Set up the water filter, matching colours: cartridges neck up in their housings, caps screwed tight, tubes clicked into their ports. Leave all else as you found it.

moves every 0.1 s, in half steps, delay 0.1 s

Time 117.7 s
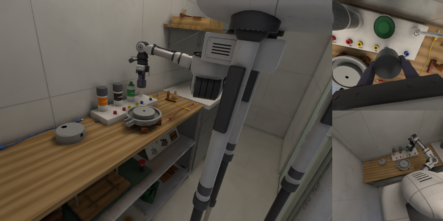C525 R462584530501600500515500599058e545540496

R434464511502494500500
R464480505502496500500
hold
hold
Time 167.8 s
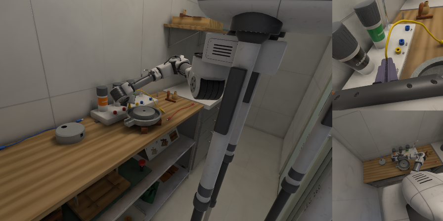C525 R452608504506550587600503492003e521544494

R502504504
R502498502e504476500
R500498500
R500502500
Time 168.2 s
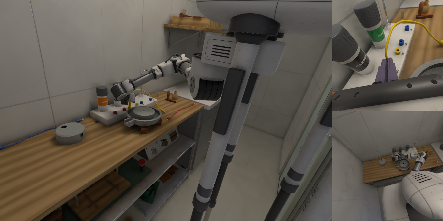C525 R452607504506553585600502492003e522540494

hold
R500504502500500500500
hold
R500504500500500500525
R500504500
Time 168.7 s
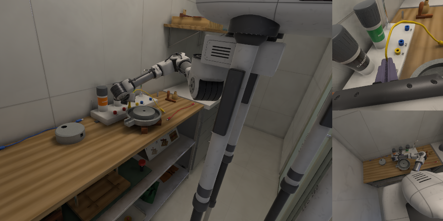C525 R452606504506553585600502492003e522540494

hold
hold
hold
hold
hold
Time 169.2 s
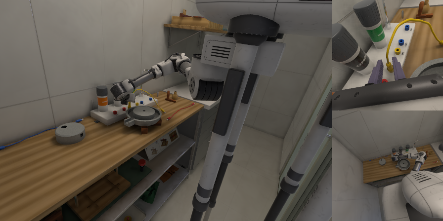C525 R452607504506553585600502492028e522540494

hold
R498494494e494488498
R498480484e486466494
R506470480494494492497e490434490
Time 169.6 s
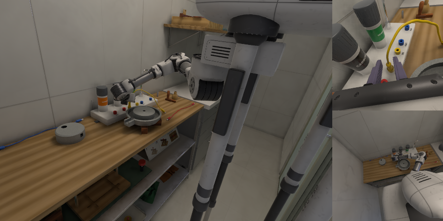C525 R452606503506553585600502492028e521537493

R522466482486486476497e514422494
R538472493475476462500e542432497
R550486509467468451500e564444501
R556500519463462447500e574454501
